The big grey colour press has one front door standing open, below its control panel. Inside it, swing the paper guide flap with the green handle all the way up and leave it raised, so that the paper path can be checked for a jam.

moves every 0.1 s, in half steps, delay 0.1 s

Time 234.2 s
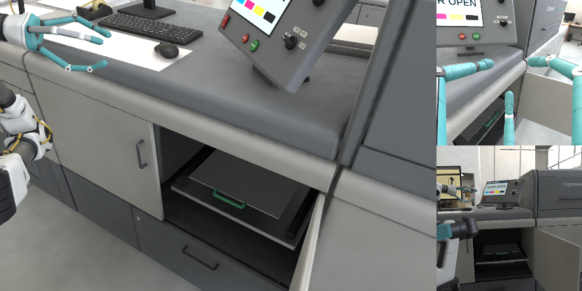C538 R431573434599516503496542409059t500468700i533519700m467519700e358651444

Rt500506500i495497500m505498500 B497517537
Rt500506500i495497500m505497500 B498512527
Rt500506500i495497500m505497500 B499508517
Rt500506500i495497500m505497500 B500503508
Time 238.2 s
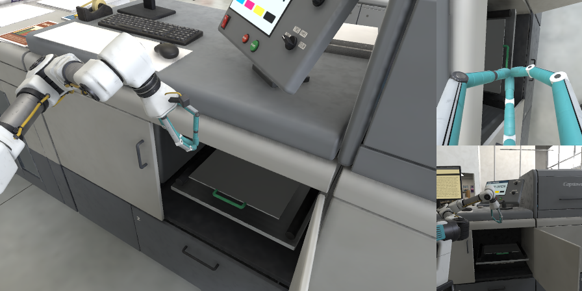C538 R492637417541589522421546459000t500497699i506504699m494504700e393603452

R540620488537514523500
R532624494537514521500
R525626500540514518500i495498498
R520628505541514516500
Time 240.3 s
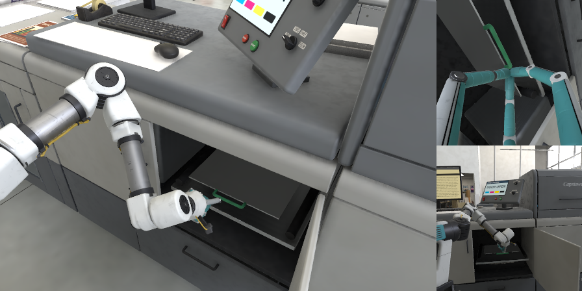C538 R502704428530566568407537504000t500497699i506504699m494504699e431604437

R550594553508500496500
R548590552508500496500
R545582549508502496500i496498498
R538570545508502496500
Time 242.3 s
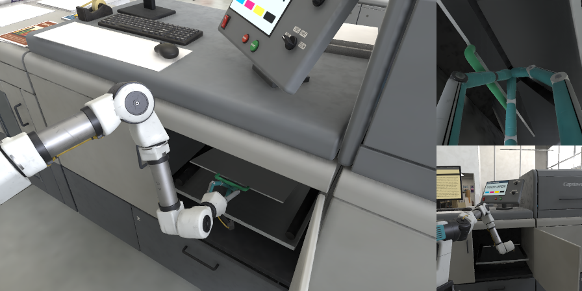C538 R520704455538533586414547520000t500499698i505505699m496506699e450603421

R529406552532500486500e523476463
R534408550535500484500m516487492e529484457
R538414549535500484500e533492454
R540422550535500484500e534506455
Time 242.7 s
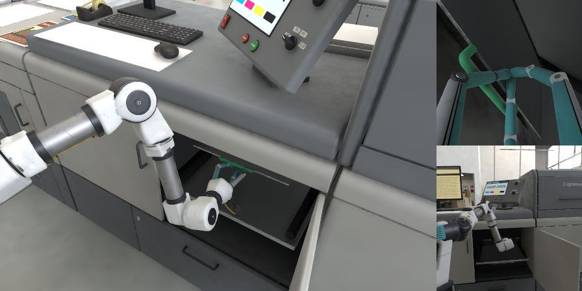C538 R526688464540512591418550529000t500499698i505504699m496505699e454599415

R539428553535500484500t500513495
R536434557535500484500
R537440559532500486500
R536448557527500488500t500511496i484489493m515488493
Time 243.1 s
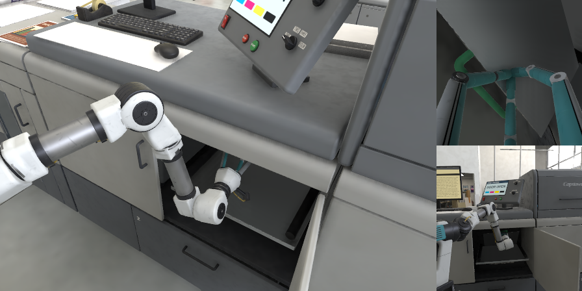C538 R533676473540491591423550539000t500499698i505504699m496506699e458602409

R534454554523500489500t500513495i482488492m516487492
R530462548520502492500
R527468545515502494500
R523474537510500497500
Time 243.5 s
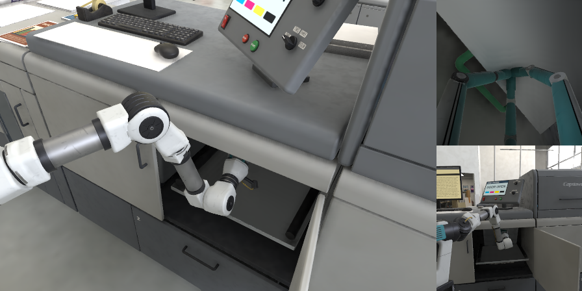C538 R538669482539477589425549545000t500499698i505504700m496506699e461607406

R519478532507500498500
R515482524
R512484521503500499500t500512496i484490493m514488493
R509486516t500513495i482489492m516487492
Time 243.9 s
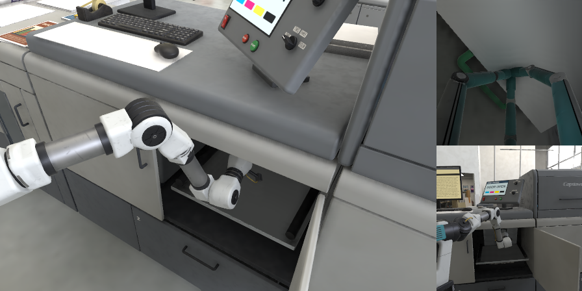C538 R542667487539474588426548547000t500498699i505504700m496505699e462609404

R504488512
R502490507
hold
hold
R496498494
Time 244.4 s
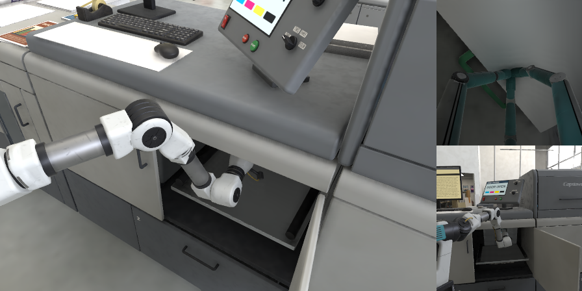C538 R542666488539474588426548547000t500499699i505505699m496505699e462609404

R486508478
R474522453499500502500
R462534426497500501500i483489492m516488492
R452540405493500502500t500501498i494495496m505494496
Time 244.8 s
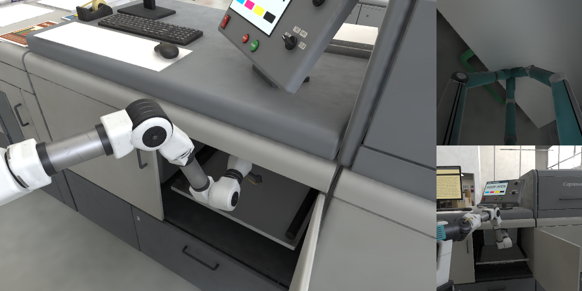C538 R539670482539475589426548546000t500498699i505504700m496505699e462609404

R446542393490500503500t500478501i515507500m484506500
R442540385485500506500t500470501i529516500m470515500e503492492
R441538381482500509500t500467501i529517501m471517501e503488491
R440532378480500510500e499484496
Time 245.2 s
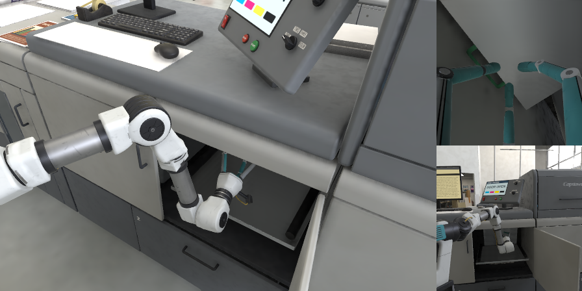C538 R530678464540484590424549543056t500467700i531517700m470518699e461605405

R440526378475500512500
R441520381470500513500i501501500
R443512383468498514500
R446506386465498516500
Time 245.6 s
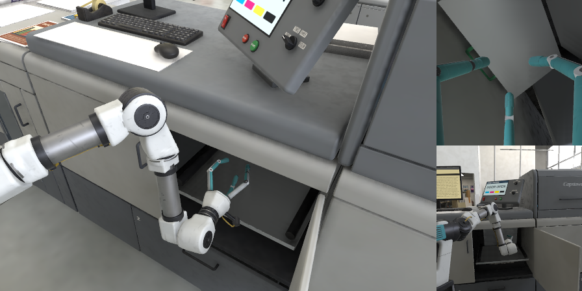C538 R520683444541502591420550535070t500459699i536521700m464521699e458601409

R448502393463498515500
R454498406465500516500
R460496419468500514500
R469494437475500512500e481486519
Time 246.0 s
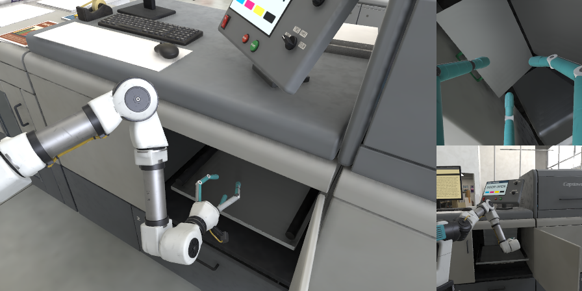C538 R512686427539525589416548524070t500459699i536521700m464521699e453597414

R478494452480500508500e489484509
R486496472e499490497
hold
R498498493
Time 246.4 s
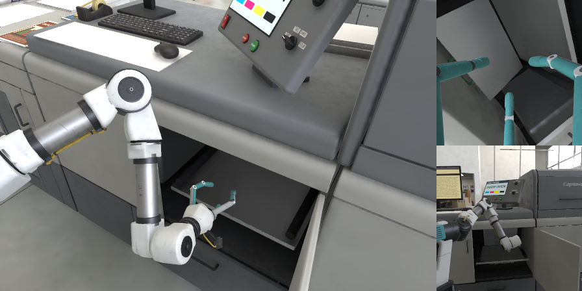C538 R509686422539534586414547520070t500459699i536521700m464521699e451594415

hold
hold
hold
hold
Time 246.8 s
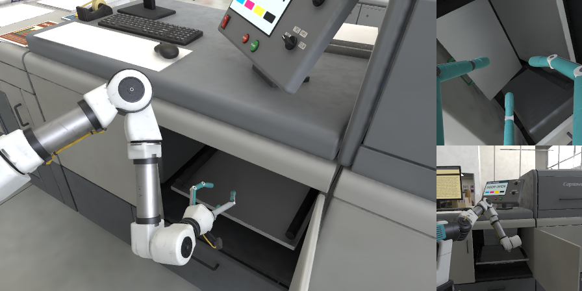C538 R509686421538534586414547520070t500459699i536521700m464521699e452594415

hold
hold
hold
hold
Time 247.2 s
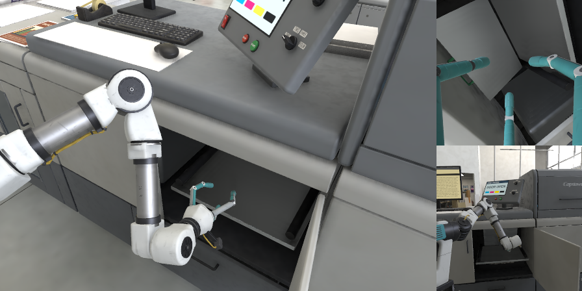C538 R509686421538534586414547520070t500459699i536521700m464521699e452594415

hold
hold
hold
hold
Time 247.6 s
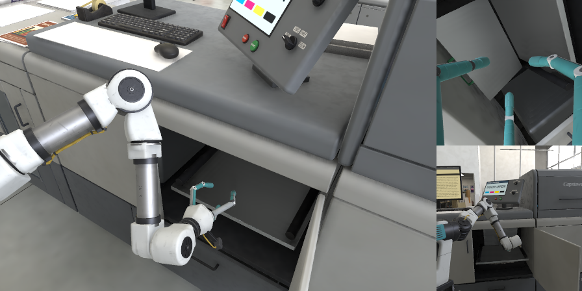C538 R509686421538534586414547520070t500459699i536521700m464521699e452594415

done
